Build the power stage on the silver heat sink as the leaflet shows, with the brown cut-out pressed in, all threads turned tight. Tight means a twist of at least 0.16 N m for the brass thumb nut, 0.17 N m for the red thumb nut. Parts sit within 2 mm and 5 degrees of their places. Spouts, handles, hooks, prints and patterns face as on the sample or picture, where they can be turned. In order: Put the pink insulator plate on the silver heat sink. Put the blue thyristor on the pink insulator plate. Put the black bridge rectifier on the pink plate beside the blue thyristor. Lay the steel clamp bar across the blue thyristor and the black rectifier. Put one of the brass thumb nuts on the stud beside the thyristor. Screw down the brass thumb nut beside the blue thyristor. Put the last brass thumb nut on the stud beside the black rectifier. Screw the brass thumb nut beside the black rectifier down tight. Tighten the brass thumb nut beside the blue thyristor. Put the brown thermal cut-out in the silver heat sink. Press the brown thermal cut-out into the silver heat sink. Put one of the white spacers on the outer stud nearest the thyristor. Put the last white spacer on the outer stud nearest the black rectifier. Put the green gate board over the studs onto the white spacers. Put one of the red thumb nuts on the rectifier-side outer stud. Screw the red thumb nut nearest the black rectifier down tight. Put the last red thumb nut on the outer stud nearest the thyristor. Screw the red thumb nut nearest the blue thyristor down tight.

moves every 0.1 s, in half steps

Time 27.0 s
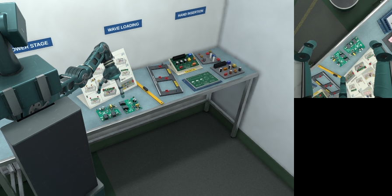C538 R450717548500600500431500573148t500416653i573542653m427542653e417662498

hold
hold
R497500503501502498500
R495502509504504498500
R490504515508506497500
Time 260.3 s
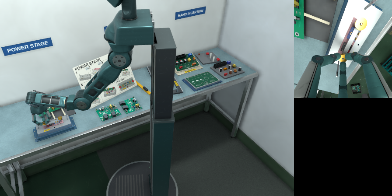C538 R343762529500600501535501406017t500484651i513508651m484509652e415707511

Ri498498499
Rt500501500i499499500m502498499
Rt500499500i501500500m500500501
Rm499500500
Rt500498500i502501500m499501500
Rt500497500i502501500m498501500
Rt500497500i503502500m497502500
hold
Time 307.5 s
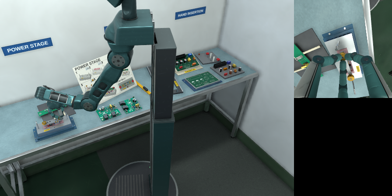C538 R364761539499600501463500407010t500487650i512507650m488507650e423712515

R502510501498504499500t500518489i474485481m524486482
hold
Rt500516491i477487483m522487484
Rt500506497i488493493m511494493
Rt500494501i503502500m497502500
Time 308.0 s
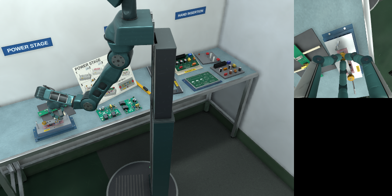C538 R364761539500600500463500407010t500487650i512507650m488507650e422712515

Rt500489503i509505502m491505502
Rt500487504i510506503m490506503
Rt500486504i511506503
R500504500t500493502i503502501m497502501
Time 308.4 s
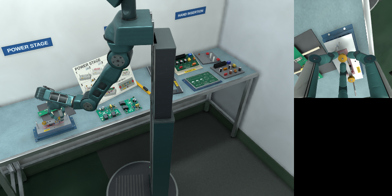C538 R364763539500600500462500408032t500475653i521512653m479512652e423712515

Rt500501500
R501496498500498500500i498499500m501500500
R500492500500492500500
R500478500500482500500
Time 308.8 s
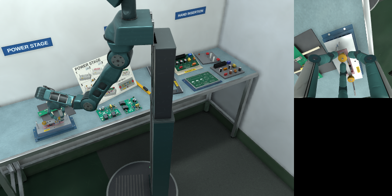C538 R364762539500600500464500407032t500476653i521512653m479512653e423712515

R500456503500470500500
R507438519500460500500
R519426548500458500500
R533446575500468500500
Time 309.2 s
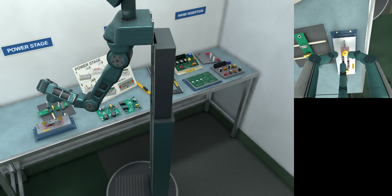C538 R365752542500600500486500401032t500476653i521512653m479512652e426714517

R542486596500484500500
R542514599
R537524586500502500500
R528520563
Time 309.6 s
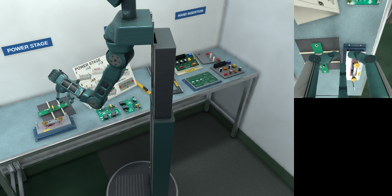C538 R373749562500600499496499400031t500476653i521512653m479512652e431716524

R519514540
R510508522
hold
hold
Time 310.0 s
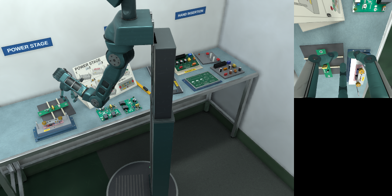C538 R377752570500600499496499400031t500476653i521512653m479512652e433716527

hold
hold
B499500501
B494500509
B483500523
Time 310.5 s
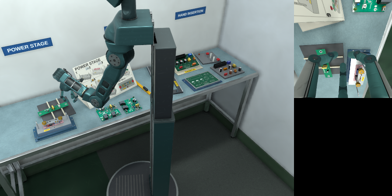C538 R377752569500600500496500400031t500476653i521512653m479512652e434716526

B471499541
R507496498 B461498556
R508494497 B454497565
B451497568
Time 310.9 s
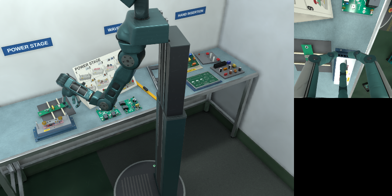C538 R383752556500600500509500400031t500476653i521512653m479512652e447716520

R500500500 B451497568
B454497564
B460498556
B469498543
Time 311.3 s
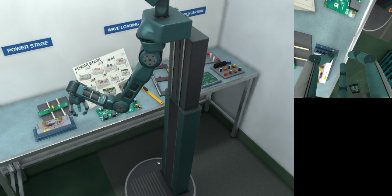C538 R399752536500600500530500405031t500476653i521512653m479512652e466716514

B479499528
R496502502
B496499500
B492499498
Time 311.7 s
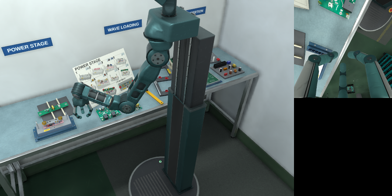C538 R403751532500600500535500406031t500476653i521512653m479512652e472716514

B485499499
B478499499
B471500499
B465500498
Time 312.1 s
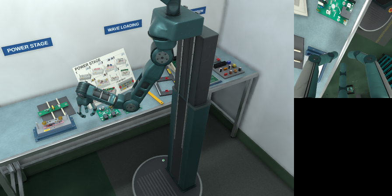C538 R411752536500600500535500406031t500476653i521512653m479512652e480716518

B460500498
B455500499
B450500499
B445500499
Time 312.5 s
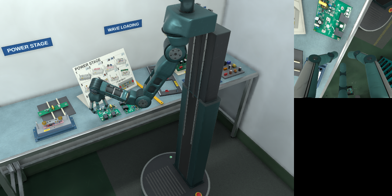C538 R425752543500600500535500406031t500476653i521512653m479512652e497716527

B441500500
B437500500
B435500500
B432500500
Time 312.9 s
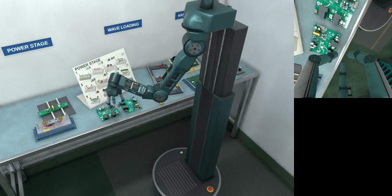C538 R449752555500600500535500406031t500476653i521512653m479512652e521716539

B429500500
B428500500
B427500500
B426500500
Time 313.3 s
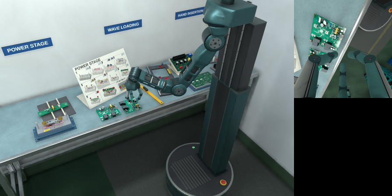C538 R480752571500600500535500406031t500476653i521512653m479512652e548716552

B426500500
B428500500
B429500500
B430500500
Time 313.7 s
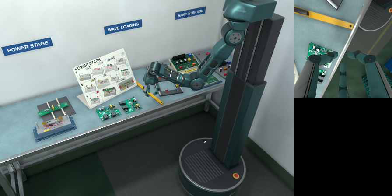C538 R505752583500600500535500406031t500476653i521512653m479512652e577716566

B432500500
B436500500
B439500500
B443500500
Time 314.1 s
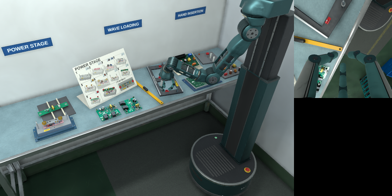C538 R534751597500600500535500406031t500476653i521512653m479512652e602716579

B448500500
B453500500
B458500500
B463500500
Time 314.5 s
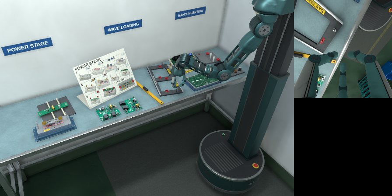C538 R551751606500600500535500406031t500476653i521512653m479512652e621716588

B468500500
B475500500
B481500500
B488500500
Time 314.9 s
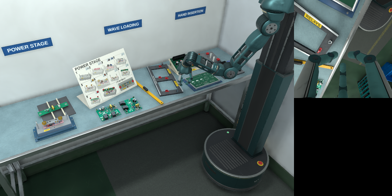C538 R563751612500600500535500406031t500476653i521512653m479512652e631716594

B494500500
B500500498
B502500492
B504500483
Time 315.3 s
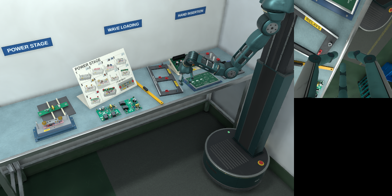C538 R564752614500600500534500406031t500476653i521512653m479512652e632716595

B506500475
R500500503500502500500 B508500467
R500500503 B509500459
B510500452
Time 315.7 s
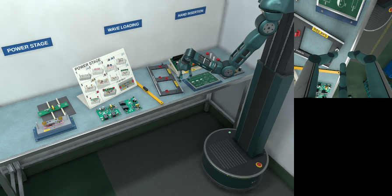C538 R563752625500600500524500403031t500476653i521512653m479512652e629716599

B512499445
B513499439
R500500503 B514499434
B515499430
